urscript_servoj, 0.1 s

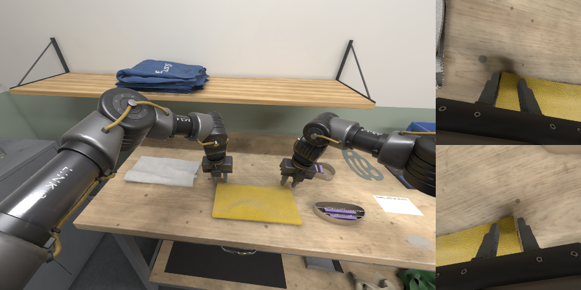R joints 93 24 -102 71 -71 2 -40, 661 -224 184, 18 8 -98, -3 -100 -9, 34. L joints 103 -1 -128 66 -51 19 -17, 656 50 184, 17 -9 -98, -2 -100 9, 34. Torso joints 745. Base. Head 6 34. Camera 138 8 712, 82 8 -57, 10 -100 0
servoj([1.6262, 0.4263, -1.7780, 1.2423, -1.2310, 0.0320, -0.7029]) # right
rq_move(177) # right
servoj([1.7958, -0.0175, -2.2264, 1.1584, -0.8859, 0.3286, -0.3023]) # left
rq_move(177) # left
set_torso([0.745])
set_base([0.000, 0.000, 0.0000])
set_head([0.0979, 0.6020])

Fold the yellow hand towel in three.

servoj([1.6071, 0.4285, -1.7809, 1.2451, -1.2143, 0.0182, -0.7037]) # right
servoj([1.7715, -0.0201, -2.2213, 1.1396, -0.8879, 0.3143, -0.3160]) # left
set_base([0.000, 0.000, -0.0001])
